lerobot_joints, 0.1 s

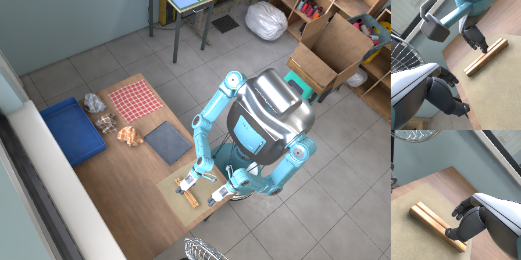R joints 52 -1 -50 84 3 -89 51, 568 11 67, 0 1 -100, 100 -2 0, 34, tips 15 23 124, 21 71 126, 4 72 125. L joints 25 9 -23 125 -1 -101 25, 475 145 87, 0 0 -100, -100 0 0, 57, tips 15 -11 124, 21 -82 126, 4 -83 125. Torso joints 256. Base. Camera 948 261 1505, -39 -31 -87, -78 61 13
{"right_j1.pos": 51.7, "right_j2.pos": -1.0, "right_j3.pos": -49.5, "right_j4.pos": 84.3, "right_j5.pos": 2.8, "right_j6.pos": -88.6, "right_j7.pos": 50.7, "right_grip.pos": 35, "right_thumb_x.pos": 15.1, "right_thumb_y.pos": 23.1, "right_thumb_z.pos": 124.2, "right_index_x.pos": 21.0, "right_index_y.pos": 71.4, "right_index_z.pos": 125.6, "right_middle_x.pos": 4.0, "right_middle_y.pos": 72.2, "right_middle_z.pos": 124.7, "left_j1.pos": 24.6, "left_j2.pos": 9.1, "left_j3.pos": -23.3, "left_j4.pos": 124.6, "left_j5.pos": -0.9, "left_j6.pos": -100.9, "left_j7.pos": 24.7, "left_grip.pos": 59, "left_thumb_x.pos": 15.4, "left_thumb_y.pos": -10.7, "left_thumb_z.pos": 124.4, "left_index_x.pos": 21.1, "left_index_y.pos": -82.5, "left_index_z.pos": 125.5, "left_middle_x.pos": 4.2, "left_middle_y.pos": -83.0, "left_middle_z.pos": 125.3, "t1.pos": 255.7, "forward.pos": 0.0, "left.pos": 0.0, "turn_left.pos": 0.0}

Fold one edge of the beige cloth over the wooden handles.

{"right_j1.pos": 52.4, "right_j2.pos": 0.9, "right_j3.pos": -48.0, "right_j4.pos": 84.5, "right_j5.pos": 4.5, "right_j6.pos": -88.0, "right_j7.pos": 49.0, "right_grip.pos": 38, "right_thumb_x.pos": 14.8, "right_thumb_y.pos": 20.9, "right_thumb_z.pos": 124.4, "right_index_x.pos": 20.9, "right_index_y.pos": 72.2, "right_index_z.pos": 125.7, "right_middle_x.pos": 3.9, "right_middle_y.pos": 72.0, "right_middle_z.pos": 124.8, "left_j1.pos": 31.2, "left_j2.pos": 12.1, "left_j3.pos": -26.7, "left_j4.pos": 117.0, "left_j5.pos": 3.7, "left_j6.pos": -97.7, "left_j7.pos": 28.9, "left_grip.pos": 39, "left_thumb_x.pos": 15.4, "left_thumb_y.pos": -21.6, "left_thumb_z.pos": 124.4, "left_index_x.pos": 21.1, "left_index_y.pos": -72.4, "left_index_z.pos": 125.5, "left_middle_x.pos": 4.2, "left_middle_y.pos": -72.0, "left_middle_z.pos": 125.3, "t1.pos": 255.7, "forward.pos": -0.1, "left.pos": 0.0, "turn_left.pos": 0.0}
